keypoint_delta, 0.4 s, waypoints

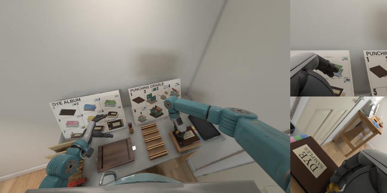R 213 619 279, 0 100 0, 45 0 -89, 13, tips 16 33 124, 24 61 125, 7 60 125. L -201 485 253, 58 63 51, 42 31 -85, 96, tips 15 12 123, 21 -106 124, 4 -106 125. Base. Camera 715, 0 72 70, 100 0 0

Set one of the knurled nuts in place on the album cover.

R500502499506500489494500512t501511497i499494498m500495497 L500500500 B500500500
